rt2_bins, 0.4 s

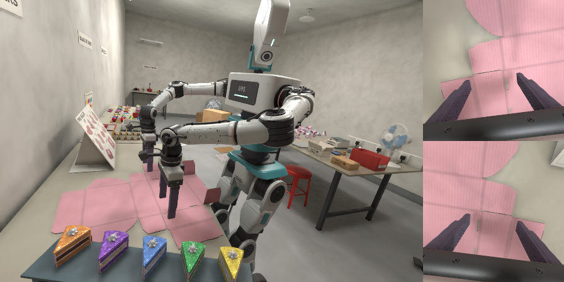R 518 -167 805, -1 6 -100, 0 -100 -6, 100. L 519 165 806, -1 -6 -100, -1 -100 6, 100. Base. Camera 712 723 1236, -50 -82 -29, -87 48 13

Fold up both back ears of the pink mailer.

0 147 125 103 128 128 128 55 147 133 103 128 128 128 56 128 128 128
